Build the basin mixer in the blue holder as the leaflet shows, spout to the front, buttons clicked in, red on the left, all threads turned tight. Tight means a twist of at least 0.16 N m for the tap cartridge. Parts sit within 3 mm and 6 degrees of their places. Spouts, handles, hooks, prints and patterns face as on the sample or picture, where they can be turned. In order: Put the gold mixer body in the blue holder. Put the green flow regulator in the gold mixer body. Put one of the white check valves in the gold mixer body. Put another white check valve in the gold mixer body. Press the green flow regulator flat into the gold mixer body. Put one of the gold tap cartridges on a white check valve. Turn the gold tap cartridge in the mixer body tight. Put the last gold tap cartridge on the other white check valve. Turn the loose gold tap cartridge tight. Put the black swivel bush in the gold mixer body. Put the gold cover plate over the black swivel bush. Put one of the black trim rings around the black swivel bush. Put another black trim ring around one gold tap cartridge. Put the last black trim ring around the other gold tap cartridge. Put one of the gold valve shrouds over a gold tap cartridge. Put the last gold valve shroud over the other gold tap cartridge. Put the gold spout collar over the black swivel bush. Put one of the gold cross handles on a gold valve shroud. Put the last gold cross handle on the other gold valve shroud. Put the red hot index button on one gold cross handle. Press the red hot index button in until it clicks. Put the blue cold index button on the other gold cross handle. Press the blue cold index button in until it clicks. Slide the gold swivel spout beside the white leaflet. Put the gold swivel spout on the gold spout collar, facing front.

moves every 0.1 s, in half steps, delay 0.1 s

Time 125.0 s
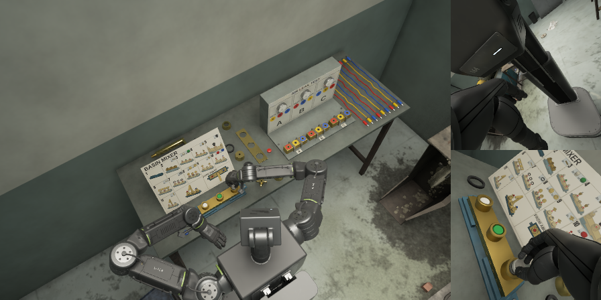C558 R478904440504600498413505549011t513527604i520551605m505551605r491534555l482533550e572855427 L457872359500600501414499552077t512507604i518418606m504415605r490415602l476415587e388805325

R501504498t500502500
R501508498t499497501
R501512498t500501500i500499500m500499500
R502514497t501508498i499496499m500496499r499500498l500500499
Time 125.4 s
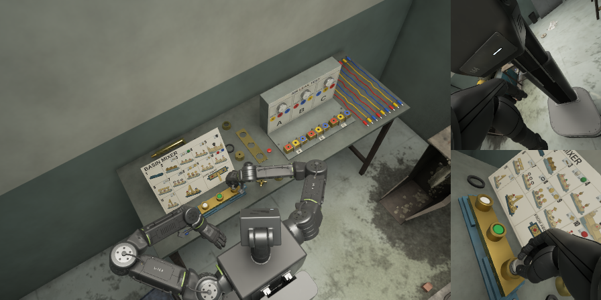C558 R478905440504600498413505549007t513530604i520550605m505549604r492534555l482533550e572855427 L457872359500600501414499552077t512507604i518418606m504415605r490415602l476415587e388805325

R502516497t502515494i498493497m500494498l500500498
R502518497t501513495i499494498m500496499r500500497e497502500
R500522500t501507498i499497499m500501501l500500498e497502500
R499522502t501504499m500503502r500500498l500500498
